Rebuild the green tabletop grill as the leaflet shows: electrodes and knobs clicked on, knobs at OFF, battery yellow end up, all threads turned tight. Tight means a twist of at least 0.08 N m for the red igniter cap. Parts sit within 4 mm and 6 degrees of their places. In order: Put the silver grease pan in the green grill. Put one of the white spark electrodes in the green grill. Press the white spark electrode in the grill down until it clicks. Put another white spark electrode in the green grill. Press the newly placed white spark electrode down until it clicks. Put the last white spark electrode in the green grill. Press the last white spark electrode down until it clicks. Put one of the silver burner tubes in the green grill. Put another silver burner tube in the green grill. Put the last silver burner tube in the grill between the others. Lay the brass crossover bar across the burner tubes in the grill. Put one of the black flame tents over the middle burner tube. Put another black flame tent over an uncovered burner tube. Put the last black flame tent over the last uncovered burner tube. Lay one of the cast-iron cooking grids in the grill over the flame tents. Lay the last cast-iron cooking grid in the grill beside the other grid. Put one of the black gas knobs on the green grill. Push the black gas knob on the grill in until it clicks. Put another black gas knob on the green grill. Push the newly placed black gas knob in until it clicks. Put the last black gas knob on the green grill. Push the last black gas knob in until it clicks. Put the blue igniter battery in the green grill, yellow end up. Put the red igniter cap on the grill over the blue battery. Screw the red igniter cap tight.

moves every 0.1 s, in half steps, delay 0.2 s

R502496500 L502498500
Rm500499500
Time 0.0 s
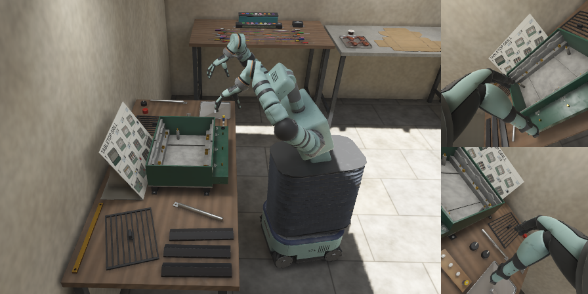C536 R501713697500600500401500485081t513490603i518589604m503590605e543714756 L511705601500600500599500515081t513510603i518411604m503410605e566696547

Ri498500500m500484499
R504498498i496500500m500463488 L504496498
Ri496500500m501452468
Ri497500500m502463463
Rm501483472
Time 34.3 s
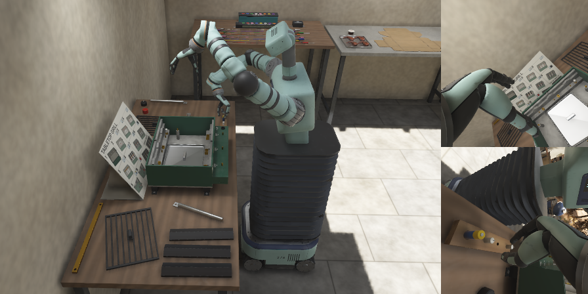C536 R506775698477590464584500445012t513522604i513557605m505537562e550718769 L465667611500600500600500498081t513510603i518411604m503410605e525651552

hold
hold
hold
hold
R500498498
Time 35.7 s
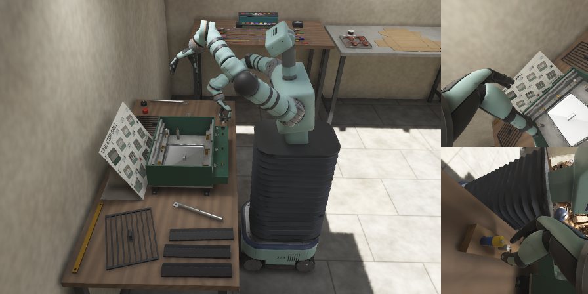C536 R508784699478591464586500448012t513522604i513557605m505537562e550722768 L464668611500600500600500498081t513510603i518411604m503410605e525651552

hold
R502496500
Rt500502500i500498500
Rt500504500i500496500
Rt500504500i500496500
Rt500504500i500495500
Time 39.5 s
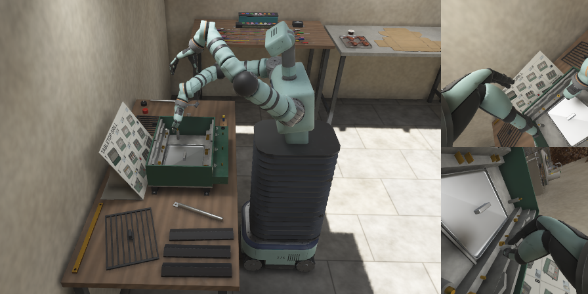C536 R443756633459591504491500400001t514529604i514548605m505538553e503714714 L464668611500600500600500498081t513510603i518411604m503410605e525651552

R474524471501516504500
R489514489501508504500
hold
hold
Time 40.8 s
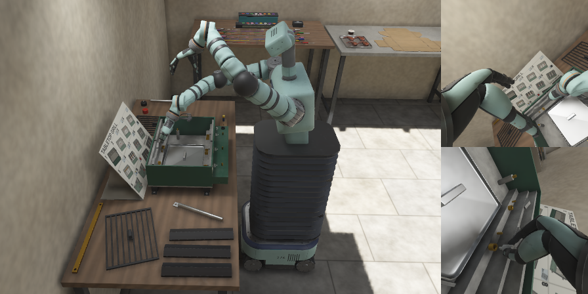C536 R432764622460591512472500404001t514529604i514548605m505538553e502716695 L464668611500600500600500498081t513510603i518411604m503410605e525651551

hold
R504502499498500500500
R504510498496500499500
R502512500
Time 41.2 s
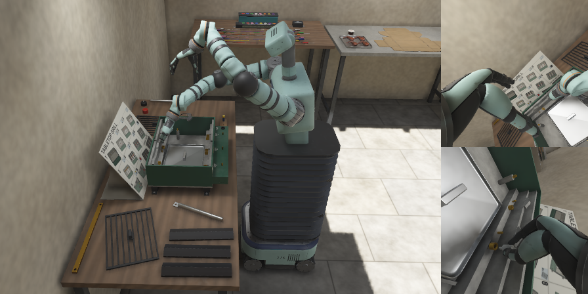C536 R432764622460591512472500404001t514529604i514548605m505538553e502716695 L464668611500600500600500498081t513510603i518411604m503410605e525651551

R502512502
R504512501
R504510501
R504504501
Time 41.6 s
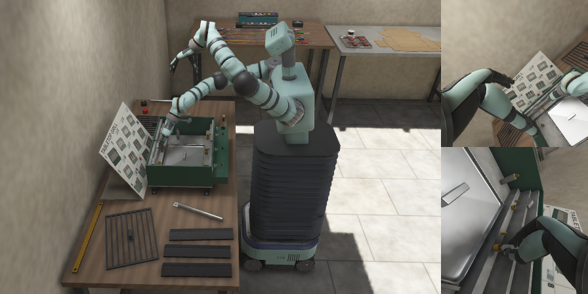C536 R432767622461591510472499404001t514529604i514548605m505538553e502718695 L464668611500600500600500498081t513510603i518411604m503410605e525651551

hold
R502498502
hold
hold
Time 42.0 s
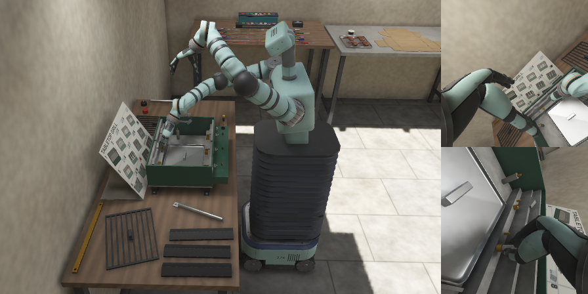C536 R432769622461591510472499404001t514529604i514548605m505538553e503719694 L464668611500600500600500498081t513510603i518411604m503410605e525651551

Rt503509497i501491497
Rt501503499i500497499
Rt500499500i500501500
R504496501i500501500
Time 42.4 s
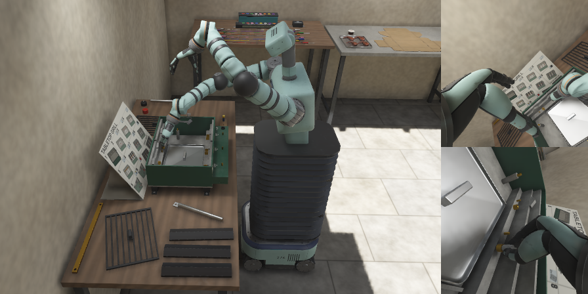C536 R432769622461591510472499404001t514529604i514548605m505538553e503719694 L464668611500600500600500498081t513510603i518411604m503410605e525651551

Rt500498500i500502500
R502492502t500498500i500502500
R502486502t500496500i500504500
R502478502i500504500m500500501
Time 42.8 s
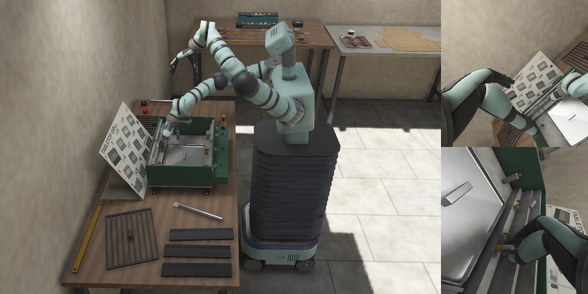C536 R432769622461591510472499404005t514527604i514551605m505538553e503719694 L464668611500600500600500498081t513510603i518411604m503410605e525651552

R504472503t499497500i499504500m500499505
R505472507i499503500
R508480513m500500505e496486515
R508490519m500500502
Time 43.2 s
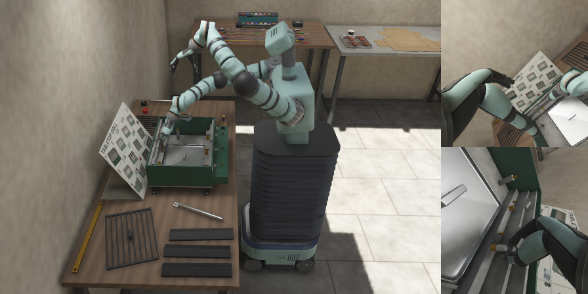C536 R432764622460591510472499404010t513523604i514555605m505537555e502717695 L464668611500600500600500498081t513510603i518411604m503410605e525651551

R507496519t500499500m500500502
R508498515m500500502
R505498509
Rm500500502
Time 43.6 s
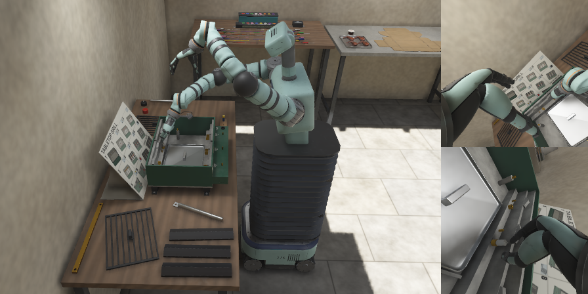C536 R433763625460591510472499404011t513523604i513556605m505537559e502715700 L464668611500600500600500498081t513510603i518411604m503410605e525651552

hold
Rm500500502
hold
R504500501m500500501
R504502501
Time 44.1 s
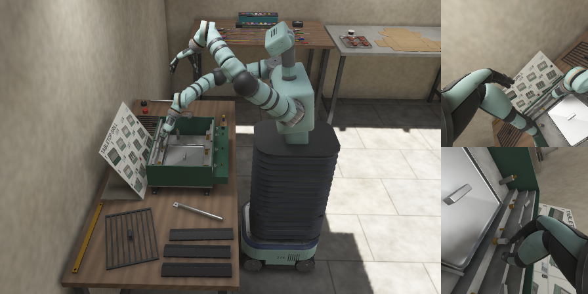C536 R433763626461591510472499404012t513522604i513556605m505537561e502716701 L464668611500600500600500498081t513510603i518411604m503410605e525651552

R504506501
R502508502
R502512504
R501518504
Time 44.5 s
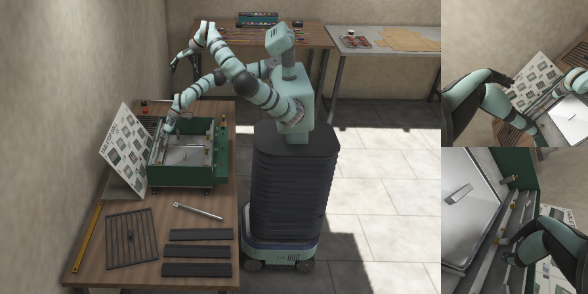C536 R433764626460591510472499404012t513522604i513556605m505537562e502716701 L464668611500600500600500498081t513510603i518411604m503410605e525651552

R499522504i500502501
R497524504
R497526504
hold
